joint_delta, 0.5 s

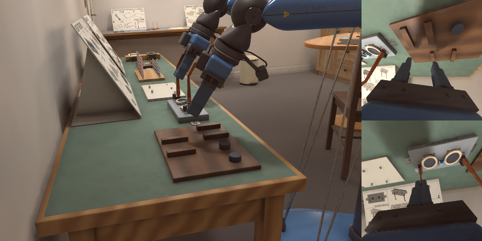R joints -5 -5 98 -3 -62 6, 519 -190 102, 52 0 -85, 1 100 0, 3. L joints -15 3 86 6 -60 -12, 540 71 83, 45 -21 -87, 43 90 0, 52. Torso joints 815. Base. Camera 723 731 302, -20 -92 -35, -97 23 -4

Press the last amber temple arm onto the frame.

R500501475500524501497 L500503495500501500500 B500500500
